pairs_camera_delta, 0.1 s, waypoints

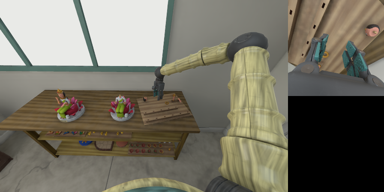R 126 2 946, 1 79 61, -50 -52 69, 51. Base. Head -19 38. Camera 702, 0 -79 -61

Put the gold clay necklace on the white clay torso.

position x=+70 y=+11 z=+34 rotation rx=+0.3 ry=-2.4 rz=-2.1 | base forward=+0 left=+0 turn_left=+0.0 | head pan=+0.5 tilt=-0.1
